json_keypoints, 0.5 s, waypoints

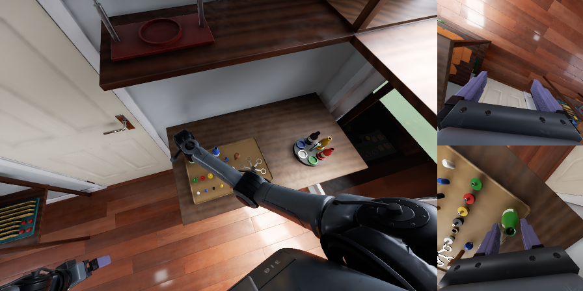R 562 -61 110, 0 0 -100, 85 53 0, 44. L 301 438 252, 0 0 -100, 0 100 0, 94. Base. Head -31 66. Camera 211 -31 943, 35 -22 -91, -52 -85 0
{"right": {"points": [562.3, -61.2, 230.4, 535.1, -78.3, 110.4, 589.8, -44.2, 110.5]}, "left": {"points": [301.1, 438.0, 371.6, 301.2, 495.1, 251.6, 301.1, 381.1, 251.6]}, "base": [0.0, 0.0, 0.000], "head": [-0.548, 1.144]}

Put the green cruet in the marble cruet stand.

{"right": {"points": [562.4, -60.9, 227.4, 552.4, -67.3, 107.4, 573.1, -54.4, 107.5]}, "left": {"points": [301.2, 437.9, 371.6, 301.2, 495.0, 251.6, 301.1, 381.0, 251.6]}, "head": [-0.546, 1.144]}
